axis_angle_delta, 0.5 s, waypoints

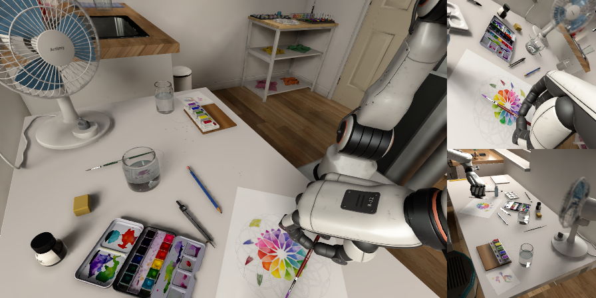R 423 162 53, -20 -10 -97, 47 -88 0, 0, tips 24 56 155, 27 77 156, 9 64 89, -15 61 80, -31 57 75. Base. Camera 686 247 436, -41 -66 -63, -87 48 7

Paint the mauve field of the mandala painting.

position: -0.7 -0.4 -1.5; thumb: 0.2 0.5 -0.3; index: 0.1 -0.5 -0.3; ring: 0.1 0.0 0.0; little: 0.1 0.0 0.0
base: 0.0 0.0 0.0
